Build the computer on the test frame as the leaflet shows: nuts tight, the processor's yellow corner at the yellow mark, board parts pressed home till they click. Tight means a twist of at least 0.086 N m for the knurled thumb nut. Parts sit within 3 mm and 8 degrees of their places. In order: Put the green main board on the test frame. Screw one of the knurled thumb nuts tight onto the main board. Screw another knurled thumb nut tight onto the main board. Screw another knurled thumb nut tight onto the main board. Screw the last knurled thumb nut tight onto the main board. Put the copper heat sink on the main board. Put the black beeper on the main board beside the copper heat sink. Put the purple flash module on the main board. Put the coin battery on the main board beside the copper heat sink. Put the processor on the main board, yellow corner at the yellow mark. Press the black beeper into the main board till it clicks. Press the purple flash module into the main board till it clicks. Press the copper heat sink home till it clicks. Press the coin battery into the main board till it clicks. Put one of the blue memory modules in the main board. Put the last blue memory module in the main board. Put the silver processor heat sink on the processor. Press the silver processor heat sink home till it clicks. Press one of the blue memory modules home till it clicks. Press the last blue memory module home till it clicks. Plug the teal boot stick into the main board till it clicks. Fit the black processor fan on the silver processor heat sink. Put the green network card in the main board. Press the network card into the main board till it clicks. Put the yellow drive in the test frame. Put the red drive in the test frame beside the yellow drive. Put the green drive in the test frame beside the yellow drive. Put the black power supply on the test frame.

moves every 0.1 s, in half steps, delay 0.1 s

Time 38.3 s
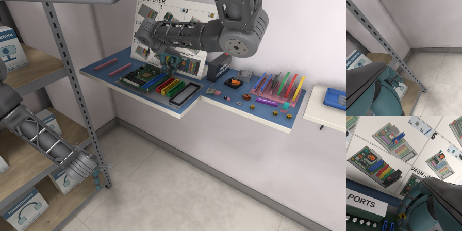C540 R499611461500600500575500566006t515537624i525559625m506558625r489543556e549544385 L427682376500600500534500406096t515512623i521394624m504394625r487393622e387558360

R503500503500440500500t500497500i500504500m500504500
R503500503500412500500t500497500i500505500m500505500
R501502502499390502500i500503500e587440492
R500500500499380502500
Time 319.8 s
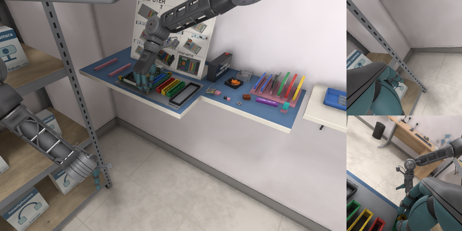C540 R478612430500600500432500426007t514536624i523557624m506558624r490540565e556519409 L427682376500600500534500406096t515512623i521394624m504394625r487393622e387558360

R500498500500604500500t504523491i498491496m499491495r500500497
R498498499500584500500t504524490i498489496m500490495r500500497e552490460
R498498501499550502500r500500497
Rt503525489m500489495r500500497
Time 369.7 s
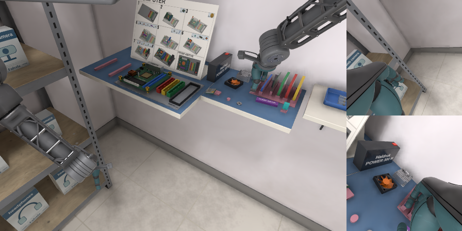C540 R583605416500600500537500593019t517523606i517570608m507544574r490541566e595484344 L427682376500600500534500406096t515512623i521394624m504394625r487393622e387558360

R556522484500514500500
R536520489500508500500
R516514496
hold
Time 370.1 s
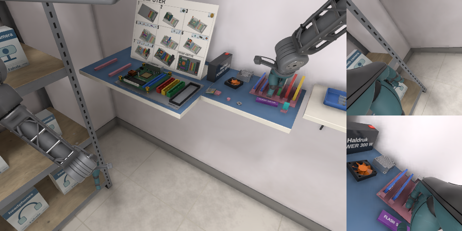C540 R594609413500600500546500589019t517523606i517570608m507544574r490541566e595485344 L427682376500600500534500406096t515512623i521394624m504394625r487393622e387558360

hold
hold
R500516500
R500530500500502500500
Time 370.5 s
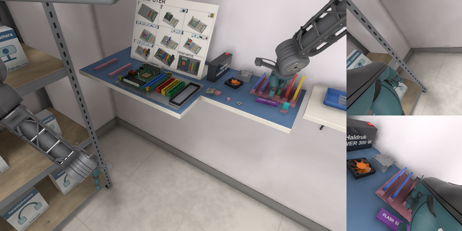C540 R594610413500600500546500589019t517523606i517570608m507544574r490541566e595486344 L427682376500600500534500406096t515512623i521394624m504394625r487393622e387558360

R498536499
R500534500
R502532499
R502528499
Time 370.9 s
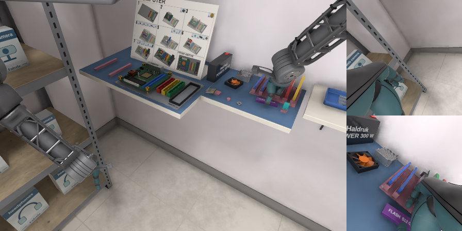C540 R593617413500600500546500589019t517523606i517570608m507544574r490541566e594492346 L427682376500600500534500406096t515512623i521394624m504394625r487393622e387558360

R502518499
hold
Ri499501499
hold
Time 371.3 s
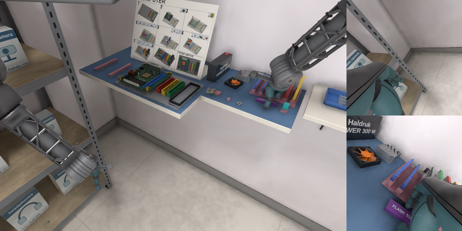C540 R593620413500600501546499589019t517523606i517570607m507544574r490541566e594494346 L427682376500600500534500406096t515512623i521394624m504394625r487393622e387558360

Rt500505500i500495500
Ri500496501
Ri500496501
R502500501t500503500i500495500
Ri501495500
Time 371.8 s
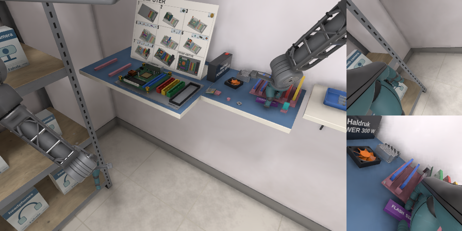C540 R594620413500600500546499589011t517528606i517565608m507544574r490541566e594494346 L427682376500600500534500406096t515512623i521394624m504394625r487393622e387558360

Rt500502500i501495500
Rt500498500i500499500
Rt500501499i500498498m500500499r500500499
Rt501504498i501496497m500500497r500500497
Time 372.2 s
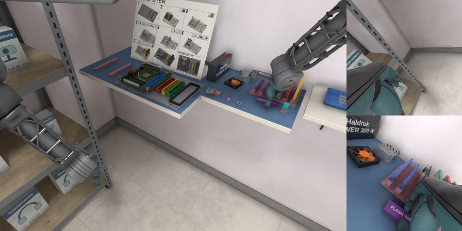C540 R594620413500600500546500589010t517528607i518562608m507544574r490541566e594494346 L427682376500600500534500406096t515512623i521394624m504394625r487393622e387558360

Rt501506497i501495497
Rm500500497r500500497
Rt500506498i501493498m500500497r500500497
R500498500t500505498m500500497
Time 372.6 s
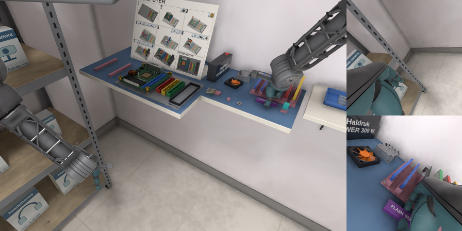C540 R594620413500600500546500589009t518530606i518563608m507544570r490541562e594494346 L427682376500600500534500406096t515512623i521394624m504394625r487393622e387558360

R500492500m500500497r500500497
R500488500
R502482501i501493496m500500497r500501497
R502478501
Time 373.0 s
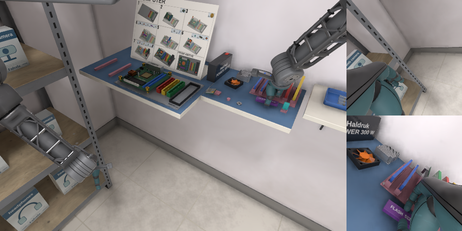C540 R594617413500600500546500589008t518530607i518562608m507544567r490541559e594492346 L427682376500600500534500406096t515512623i521394624m504394625r487393622e387558360

R499474502m500500497r500501498
R499478502
R500488500m500501498r500501499
hold
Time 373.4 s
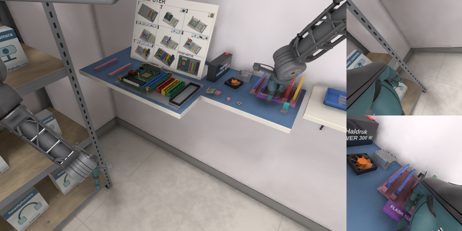C540 R594613413500600500546500589009t518530607i518562608m507544564r490542557e594489345 L427682376500600500534500406096t515512623i521394624m504394625r487393622e387558360

hold
hold
R489496503
R473490507
R448480515
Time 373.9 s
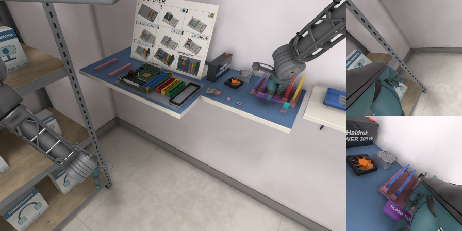C540 R591612414500600500546500589009t518530607i518562608m507545563r490543556e594488345 L427682376500600500534500406096t515512623i521394624m504394625r487393622e387558360

R426476520
R405480524500502500500
R391488527
R385494528500502500500
